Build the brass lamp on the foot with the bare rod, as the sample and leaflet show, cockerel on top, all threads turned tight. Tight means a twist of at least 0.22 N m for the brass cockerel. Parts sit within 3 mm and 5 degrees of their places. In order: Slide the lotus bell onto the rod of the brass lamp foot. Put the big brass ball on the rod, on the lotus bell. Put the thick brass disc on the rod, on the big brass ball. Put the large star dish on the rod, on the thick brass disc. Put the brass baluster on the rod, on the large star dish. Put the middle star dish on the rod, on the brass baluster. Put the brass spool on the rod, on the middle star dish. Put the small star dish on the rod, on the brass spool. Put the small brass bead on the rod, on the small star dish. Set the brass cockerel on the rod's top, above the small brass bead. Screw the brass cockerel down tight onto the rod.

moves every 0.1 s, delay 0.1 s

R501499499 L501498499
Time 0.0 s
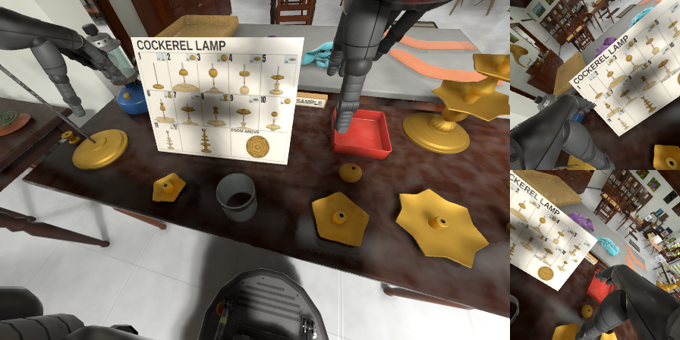C557 R525535299500600500520500598096t515488623i521606624m504606625r487607622l472604602e596500254 L420547327500600500480500402096t515512623i521394624m504394625r487393622l472396602e369547262

R500495498e499502505 L501494498
R500486496501500500500e498503510 L501485497501500500500e503495503
R500476495e497499511 L500475496e505490505
R501471496501500500500e496494508 L500471497501500500500e507487507
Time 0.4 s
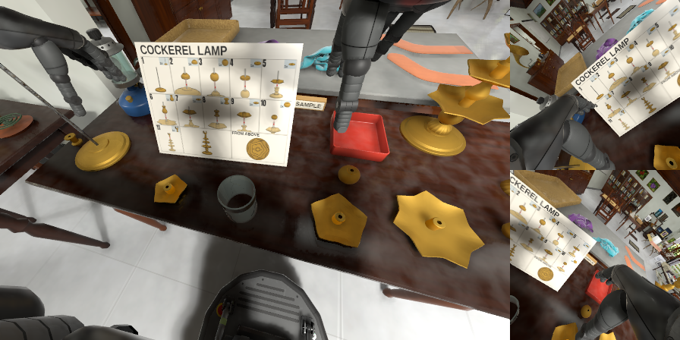C556 R525535300500600501520499598096t515488623i521606624m504606625r487607622l472604602e596503257 L420547329500600501480501402096t515512623i521394624m504394625r487393622l472396602e370549264

R501473499e495492506 L501472498e508485507
R501479501e496493505 L501478500e508487506
R501487503499500500500e497495505 L502487502499500500500e506489502
R502496502e499501505 L501497502e504497501
